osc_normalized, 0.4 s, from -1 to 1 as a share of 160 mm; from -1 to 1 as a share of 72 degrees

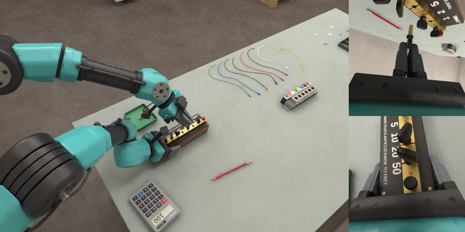R 799 8 26, 89 6 -45, 7 -100 0, 70. L 854 -2 136, 46 -52 -72, 75 66 0, 5. Camera 508 -390 821, 37 49 -79, 84 -54 6

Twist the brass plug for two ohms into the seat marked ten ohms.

[0.000, 0.000, 0.000, 0.000, 0.000, 0.000, -0.27, 0.006, 0.002, -0.127, 0.000, 0.000, 0.000, 1.00]
